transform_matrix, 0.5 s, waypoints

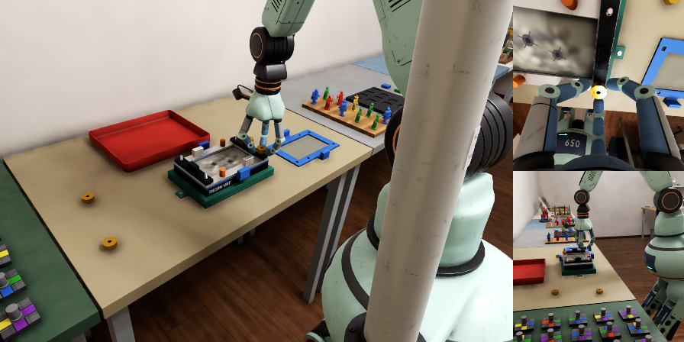R 381 -85 79, 0 0 -100, -39 -92 0, 30, tips 0 -23 146, 20 11 146, -20 12 146. Base. Camera -133 478 509, 57 -61 -55, -69 -72 8
matrix: 0.921 -0.390 -0.002 0.381 -0.390 -0.921 -0.001 -0.085 -0.002 0.002 -1.000 0.079; gripper: 0.030; thumb: 0.000 -0.023 0.146; index: 0.020 0.011 0.146; middle: -0.020 0.012 0.146
base: 0.000 0.000 0.000

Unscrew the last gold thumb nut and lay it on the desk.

matrix: 0.038 -0.999 -0.001 0.381 -0.999 -0.038 -0.002 -0.084 0.001 0.002 -1.000 0.079; gripper: 0.031
